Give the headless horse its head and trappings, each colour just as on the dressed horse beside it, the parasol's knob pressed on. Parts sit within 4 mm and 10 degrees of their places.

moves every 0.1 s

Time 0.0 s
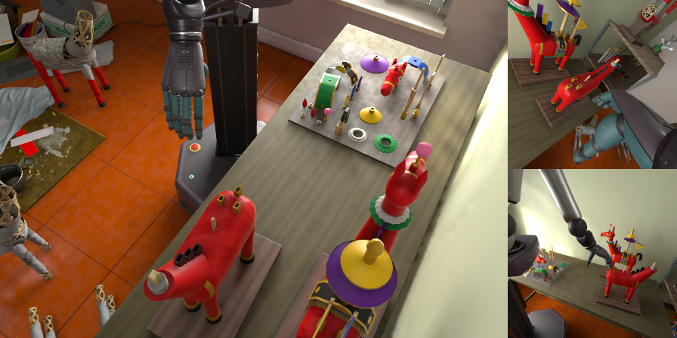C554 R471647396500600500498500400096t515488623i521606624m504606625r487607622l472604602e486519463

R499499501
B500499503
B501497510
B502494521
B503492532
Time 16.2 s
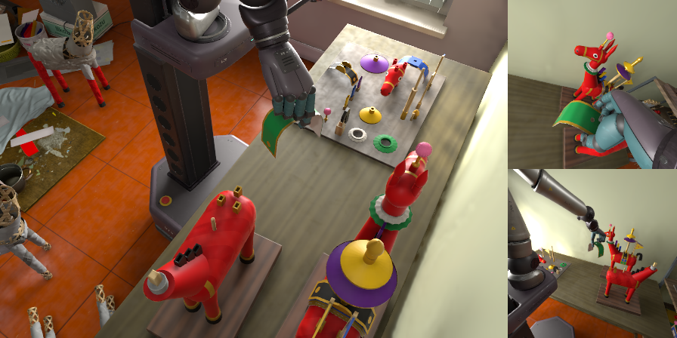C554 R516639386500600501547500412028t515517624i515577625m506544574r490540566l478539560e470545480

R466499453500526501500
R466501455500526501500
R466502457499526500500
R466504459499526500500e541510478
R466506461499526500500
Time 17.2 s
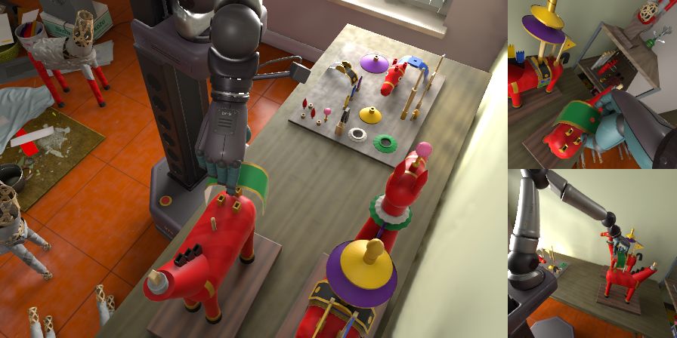C554 R489644354501600500478500403028t515517624i515577625m506544574r490540566l478539560e500555460

R465528469500525501500
R470534475500520500500
R478535482499514500500
R486527491
R493516496
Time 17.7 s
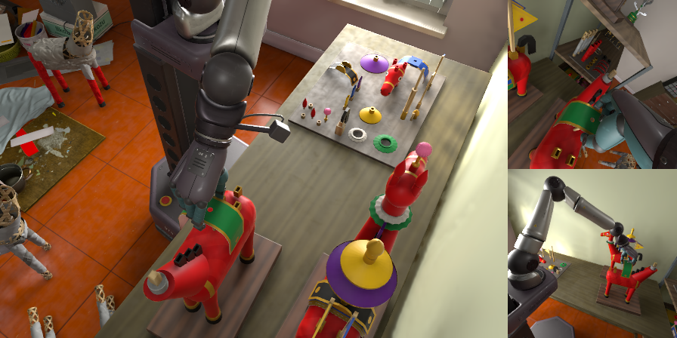C554 R479656344500600500454500411028t515517624i515577625m506544574r490540566l478539560e510565446

hold
R499502501500500500500
hold
hold
hold
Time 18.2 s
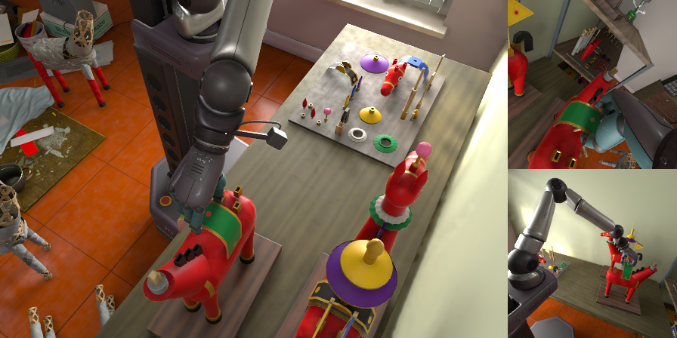C554 R478658344500600500453500412028t515517624i515577625m506544574r490540566l478539560e510566445

hold
hold
R499499502
hold
hold
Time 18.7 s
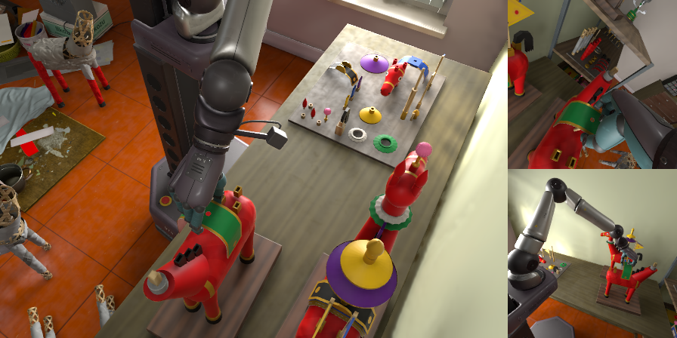C554 R478658344500600500453500412028t515517624i515577625m506544574r490540566l478539560e510566445

hold
R501505503500500499500
R502510505499500498500
R502515506499500497500
R502515506499500497500
